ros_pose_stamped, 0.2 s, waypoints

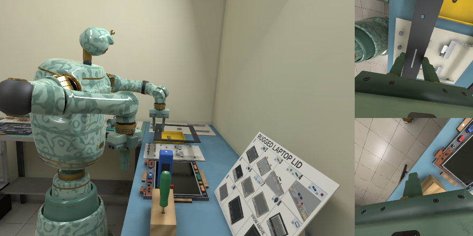R 368 -359 146, 0 0 -100, 55 84 0, 0. L 402 238 121, 0 0 -100, 99 12 0, 41. Base. Camera 565 -1100 488, -4 98 -21, 100 6 7
right_pose: {position: {x: 0.3680, y: -0.3591, z: 0.1459}, orientation: {x: 0.285, y: 0.958, z: 0.002, w: 0.002}}
right_gripper: {position: 0.0000}
left_pose: {position: {x: 0.4024, y: 0.2378, z: 0.1209}, orientation: {x: 0.665, y: 0.747, z: -0.001, w: 0.000}}
left_gripper: {position: 0.0407}
base: {forward: 0.0000, left: 0.0000, turn_left: 0.000}

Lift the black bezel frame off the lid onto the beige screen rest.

right_pose: {position: {x: 0.3680, y: -0.3591, z: 0.1460}, orientation: {x: 0.285, y: 0.958, z: 0.002, w: 0.002}}
left_pose: {position: {x: 0.3906, y: 0.2907, z: 0.1178}, orientation: {x: 0.663, y: 0.748, z: 0.001, w: -0.002}}
left_gripper: {position: 0.0306}
base: {forward: 0.0000, left: 0.0001, turn_left: 0.000}
